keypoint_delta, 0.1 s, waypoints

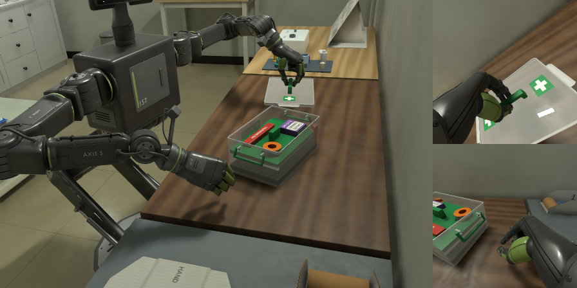R -12 557 817, 40 79 47, 85 -12 -52, 0, tips 15 37 124, 16 57 126, 6 44 75, -10 40 66, -21 39 59. L 229 527 1356, 1 100 -1, -97 1 23, 9, tips 15 -34 124, 23 -58 125, 6 -58 125, -10 -40 61, -21 -40 55. Base. Camera 1396, -3 49 87, 100 6 0

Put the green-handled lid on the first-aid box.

R500501499496500503504499499t500500500i500500499m500500499r500500500l501500500 L488440450507500499488501501t501487496i499506498m500506497r500500498l500500498 B500500500
